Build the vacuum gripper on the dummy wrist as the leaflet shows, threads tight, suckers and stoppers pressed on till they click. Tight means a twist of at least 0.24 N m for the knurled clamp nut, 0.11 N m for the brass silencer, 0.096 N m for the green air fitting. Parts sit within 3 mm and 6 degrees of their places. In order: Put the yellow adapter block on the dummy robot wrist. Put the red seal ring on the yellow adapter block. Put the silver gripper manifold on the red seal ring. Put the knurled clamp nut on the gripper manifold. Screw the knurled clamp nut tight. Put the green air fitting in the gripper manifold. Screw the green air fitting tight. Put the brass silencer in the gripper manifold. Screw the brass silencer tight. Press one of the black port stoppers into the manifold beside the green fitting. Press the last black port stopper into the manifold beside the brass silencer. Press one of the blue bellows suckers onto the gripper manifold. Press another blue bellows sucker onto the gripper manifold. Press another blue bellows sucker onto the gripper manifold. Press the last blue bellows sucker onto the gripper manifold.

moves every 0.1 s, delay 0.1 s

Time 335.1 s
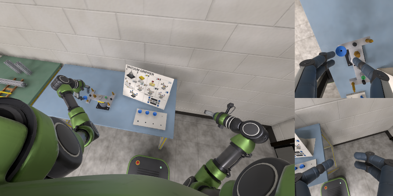C558 R602660315524580556593499462044t500469629i512530631m488530631e552656223 L384691370491599506556500583043t500531646i512471647m488470646e428648282

L555497493522514508500
L559500492522514508500
L562501492522514507500
L566503492521515507500
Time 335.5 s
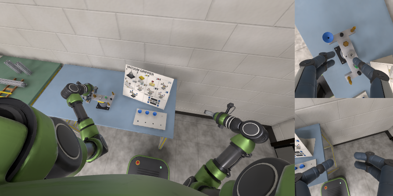C558 R602660315523580556593499462044t500469629i512530631m488530631e551656223 L397690370485595527566489574043t500531646i512470647m488470646e440655267

L569504491520516506500
L571506490518516505500
L571507489516516504500
L570509489513517503500
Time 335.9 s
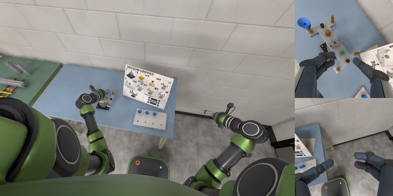C558 R602660315523580556593499462044t500469629i512530631m488530631e551656223 L421691368485584553580479556043t500531646i512470647m488470646e450657250

L570510489511518502500
L569512489507518501500
L569514488504518501500
L569516487501518501500
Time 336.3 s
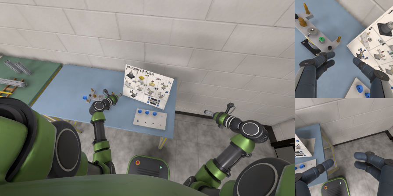C558 R602660315523580556593499462044t500469629i512530631m488530631e551656224 L444694365493576565590476537043t500531646i512470647m488470646e453656239

L568517487498518501500
L568518487494518501500
L567518487490518502500
L567519487487518503500
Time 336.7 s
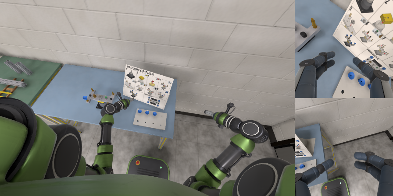C558 R602660315523580556593499462044t500469629i512530631m488530631e551656224 L466699361504576564595478520043t500531646i512470647m488470646e451656236

L566520486484517504500
L565520486481516505500
L563520486479515507500
L560519487478514508500
